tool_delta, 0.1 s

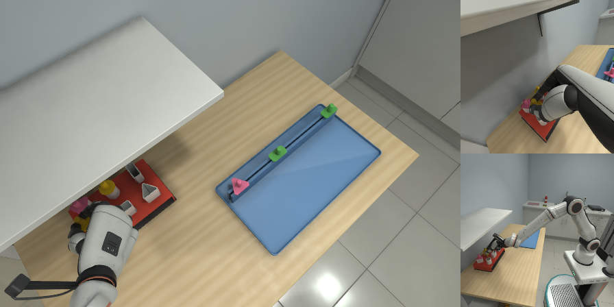R -351 656 165, -69 66 30, 41 1 91, 1, tips 22 50 177, 22 82 178, 9 64 91, -15 60 82, -31 59 74. Base. Camera 839, -2 89 46, 100 2 0

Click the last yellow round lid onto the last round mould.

R474500523500500499499t501507498i501494498m500500500r500500500l501500500 B500500500
